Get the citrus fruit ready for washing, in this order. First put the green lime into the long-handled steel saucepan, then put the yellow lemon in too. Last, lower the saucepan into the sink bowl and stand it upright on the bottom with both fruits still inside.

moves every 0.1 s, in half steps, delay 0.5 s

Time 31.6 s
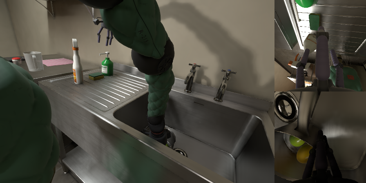C524 R543644371524597500488502401014e510511326 L449520474482598501598518492073e411444401

R489444488496500501500
R487414489
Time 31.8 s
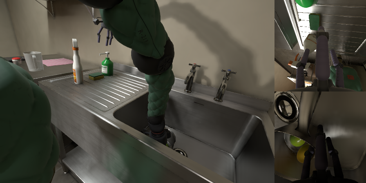C524 R543644370524597499488502401042e510511326 L449520474482598501598518492073e411444401

R488388492
R487372494
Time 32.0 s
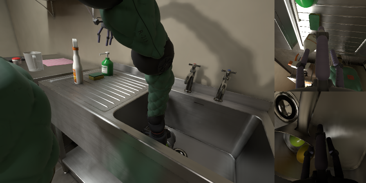C524 R543644371524597499488502401042e510511326 L449520474482598501598518492073e411444401

R489362494
R491360495
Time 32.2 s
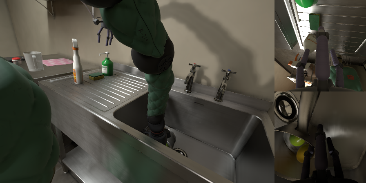C524 R543643370524597498488501401042e510510327 L449520474482598501598518492073e411444401

R491358495
R491358495
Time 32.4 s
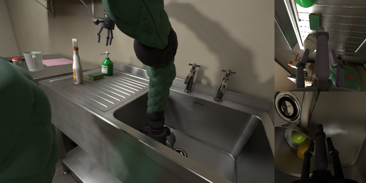C524 R542638369524597498488500401042e512504327 L449520474482598501598518492073e411444401

R493358496
R493358496
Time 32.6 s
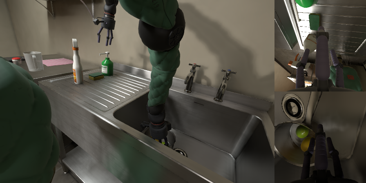C524 R541628369524597498488500401042e514494327 L449520474482598501598518492073e411444401

R493364496e497384484
R495372496e498394487
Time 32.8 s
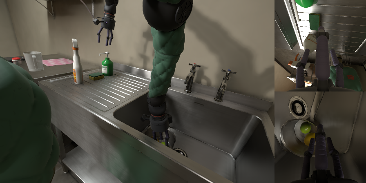C524 R541618369524597498488501401042e515483326 L449520474482598501598518492073e411444401

R495392496
R495416496
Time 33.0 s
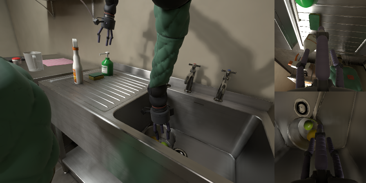C524 R540607369524597498488501401042e515473325 L449520474482598501598518492073e411444401

R497446497
R499470497
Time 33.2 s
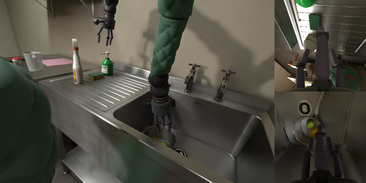C524 R540596369524597498488500401042e515463324 L449520474482598501598518492073e411444401

hold
hold
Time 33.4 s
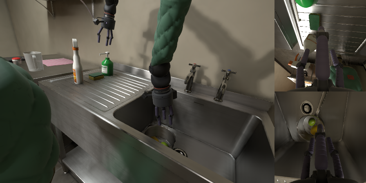C524 R539586369524597498488501401042e514453322 L449520474482598501598518492073e411444401

hold
R499496497
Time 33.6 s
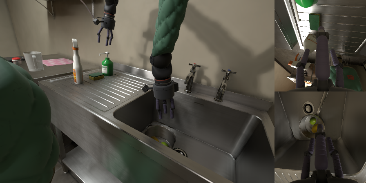C524 R539578368524597498488500401042e514447321 L449520474482598501598518492073e411444401

hold
R496496499
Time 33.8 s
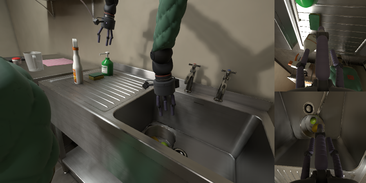C524 R539575368524597497488500401042e514444320 L449520474482598501598518492073e411444401

hold
hold
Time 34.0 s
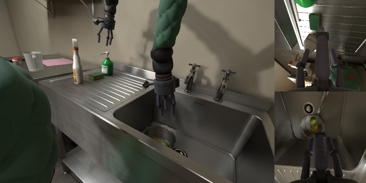C524 R539575368524597497488500401042e513444320 L449520474482598501598518492073e411444401

hold
hold
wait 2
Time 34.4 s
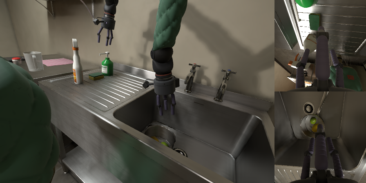C524 R539575368524597497488500401042e513444320 L449520474482598501598518492073e411444401

hold
hold
